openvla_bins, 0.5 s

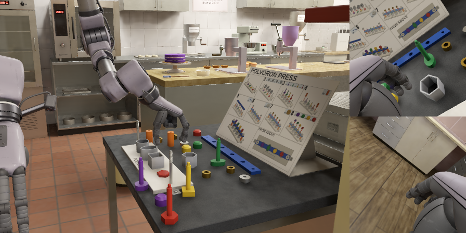R -245 146 519, 0 97 25, 36 23 -90, 96, tips 15 -12 123, 26 105 124, 5 106 125, -16 106 122, -40 102 103. L -13 68 998, 0 97 25, -91 11 -41, 67, tips 15 -6 124, 24 -87 125, 5 -88 126, -11 -40 66, -27 -38 59. Base. Camera 397, 0 -97 -25

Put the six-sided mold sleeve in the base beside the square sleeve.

128 128 128 128 128 128 255 128 128 128 128 128 128 128 128 128 128 128 128 128 128 128 167 147 123 128 121 127 177 128 128 128 128 128 128 128 128 128 128 128 128 128 128 129 128 128 128
